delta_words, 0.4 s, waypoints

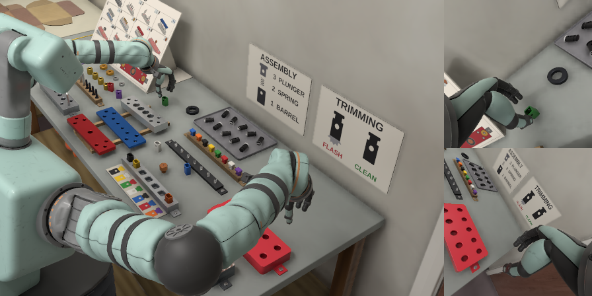R 172 741 781, 0 100 0, 56 0 83, 37, tips 13 14 105, 18 65 105, 3 64 106. L -168 880 1497, 0 100 0, -61 0 -79, 36, tips 13 -15 105, 18 -63 105, 3 -64 106. Base. Camera 934, 2 60 80, 100 -3 0

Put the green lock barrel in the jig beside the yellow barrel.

R right 0 open 1t500500500i500500501m500500500 L down 3 tipaway 0 close 1t500500500i500500500m500500500 B500500500
